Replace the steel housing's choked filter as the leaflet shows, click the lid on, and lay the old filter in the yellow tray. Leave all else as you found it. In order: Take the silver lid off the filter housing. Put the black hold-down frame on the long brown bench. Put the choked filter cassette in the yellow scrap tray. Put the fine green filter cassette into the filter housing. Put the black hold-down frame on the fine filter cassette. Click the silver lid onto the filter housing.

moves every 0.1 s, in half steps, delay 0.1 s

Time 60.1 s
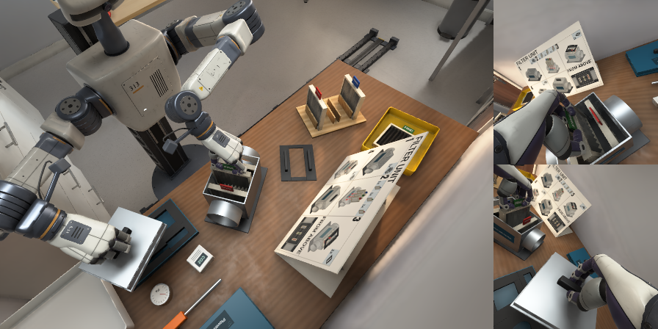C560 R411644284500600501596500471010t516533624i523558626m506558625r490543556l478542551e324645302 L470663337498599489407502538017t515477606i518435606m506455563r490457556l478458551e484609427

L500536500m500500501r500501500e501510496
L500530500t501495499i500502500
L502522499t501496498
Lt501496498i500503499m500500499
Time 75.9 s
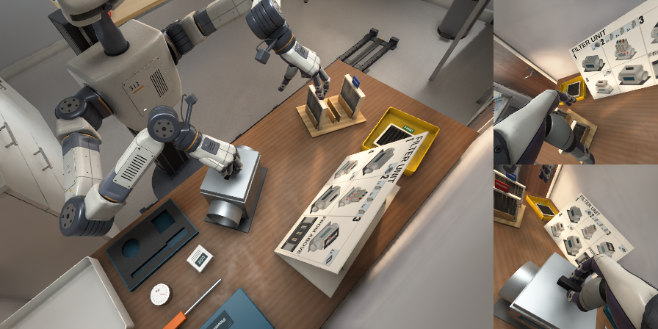C560 R471658338509600500596491474010t516533624i524558626m506558625r490543556l478542551e382650302 L524638388501600500404500529096t515513623i524394624m506393625r490460566l478461559e499611476

R501504496505500503500
R503504497505500503500
R503504497505500503500
hold
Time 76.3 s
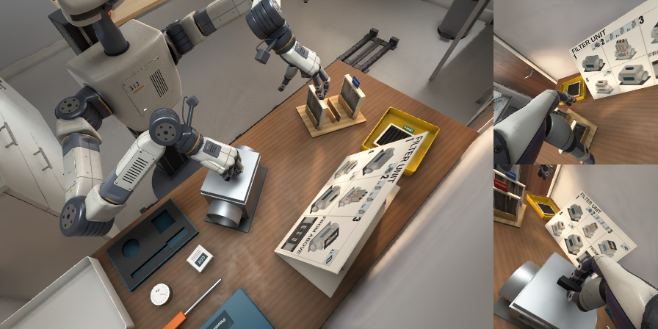C560 R471659338508600502596493474010t516533624i524558626m506558625r490543556l478542551e382651302 L524638388501600500404500529096t515513623i524394624m506393625r490460566l478461559e499611476

R501502498
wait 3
R501506498
R500514500
R500520500
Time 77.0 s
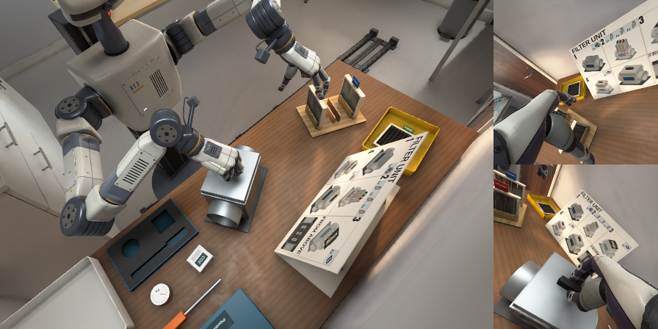C560 R471659338507600504596495474010t516533624i524558625m506558625r490543556l478542551e382651302 L524638388501600500404500529096t515513623i524394624m506393625r490460566l478461559e499611476

R500526500
R502532501
R502538501
hold
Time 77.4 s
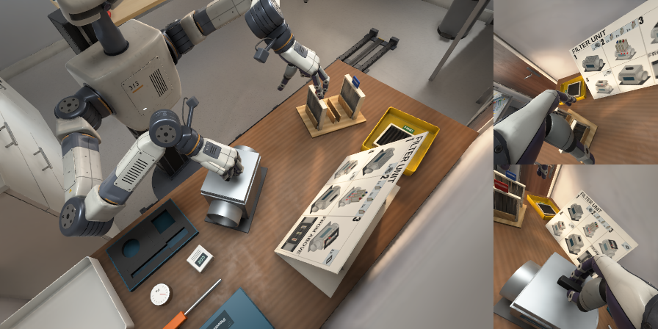C560 R471659338508600504596494474009t516534624i524558626m506558625r490543556l478542551e382652302 L523638388501600500404501529096t515513623i524394624m506393625r490460566l478461559e499611476

R502536499 L505504497499500502500
R502526499
R502514499
R502502499
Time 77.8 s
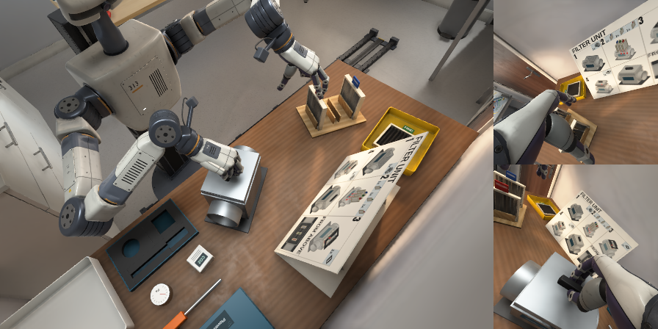C560 R470660338508600504596494474009t516534624i524559626m506559625r490543556l478542551e382652302 L523638388500600500404500529096t515513623i524394624m506393625r490460566l478461559e499611476

R502492499
L501498498
R500492500
Rt500512496m500496498
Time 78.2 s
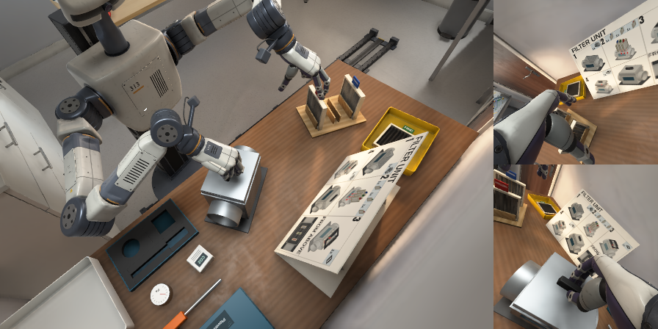C560 R471659338506600504596495474010t516533624i524558625m506557625r490543556l478542551e382651302 L524639388500600500404500529096t515513623i524394624m506393625r490460566l478461559e499611476

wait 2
R500498500t500506498i499498499m500498499
R500500500t500499500i500499500m499500500
Rt500498500i500502500m500502500
R500498500t500499500i500501500m500501500
R500482500t500498500i500503500m500503500
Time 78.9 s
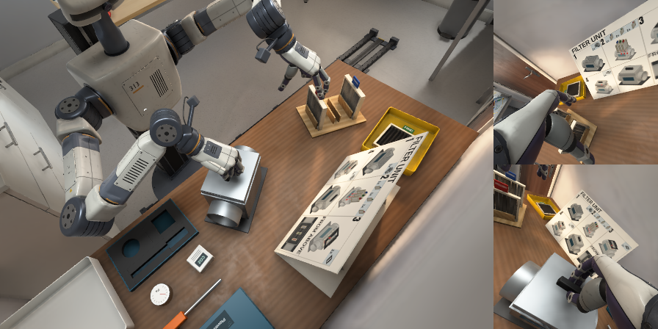C560 R471659338507600504596494474013t516531624i524559626m506559625r490543556l478542551e382651302 L524638388500600500404500529096t515513623i524394624m506393625r490460566l478461559e499611476

R498460501t500495500i500507500m500507500r500499501l500500501
R492432500t500483500i500515500m500517500r500497503l500498504
R480418499t500474500i499524500m500522500r500498506l501497504
R459416498t500479500i500522500m500520500r500500505l500499504
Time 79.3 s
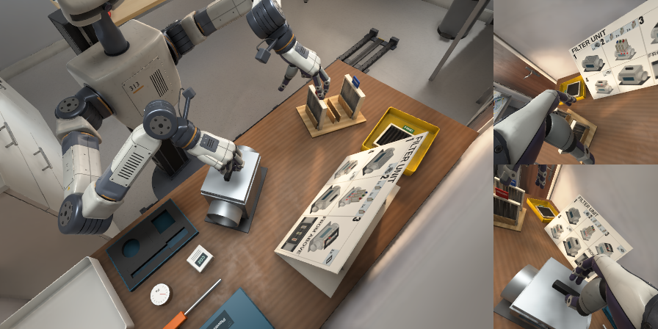C560 R470650338507600504596495474034t515521625i524570626m506571625r490541558l478541553e384647302 L524638388500600500404500529096t515513623i524394624m506393625r490460566l478461559e499611476

R439420496i500515500m500515500r500500503l501500502e479466492
R429428496r500500502l500500502
R429434496r500500502e461462490
R441448497r500500502l500500502e455456490
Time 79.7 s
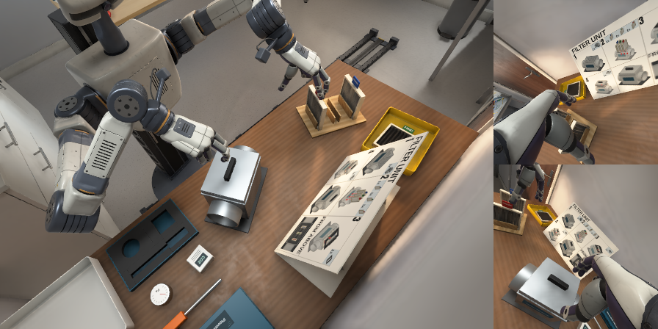C560 R459635337507600504596494474070t515504624i524589626m506589625r490541563l478540556e381639301 L524638388500600500404500529096t515513623i524394624m506393625r490460566l478461559e499610476

R457462499r500500502e466462495
R477480500r500500502l501500502e478480496
R492494500
Rr500499501
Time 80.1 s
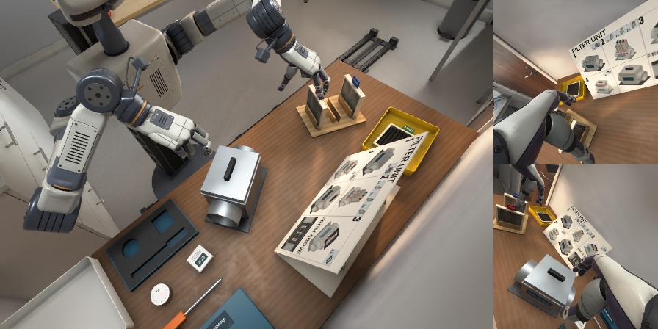C560 R451628337507600504596494474070t515504624i524589626m506589625r490541565l479539558e374633300 L524638388500600500404500529096t515513623i524394624m506393625r490460566l478461559e499611476

Rr500499501l500500501
R500500500
hold
hold
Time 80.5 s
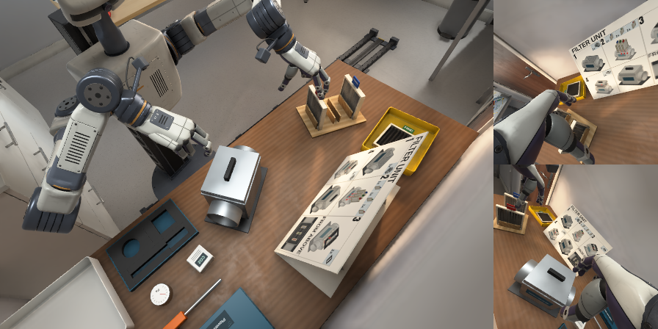C560 R451628337506600504596495474070t515504624i524589626m506589625r490540566l479539559e374633300 L524638388500600500404500529096t515513623i524394624m506393625r490460566l478461559e499611476

hold
hold
hold
hold
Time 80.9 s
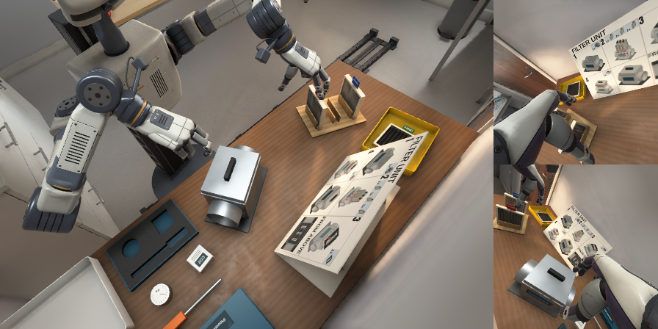C560 R451628337506600504596495474070t515504624i524589626m506589625r490540566l478539560e374633300 L524638388500600500404500529096t515513623i524394624m506393625r490460566l478461559e499611476

done
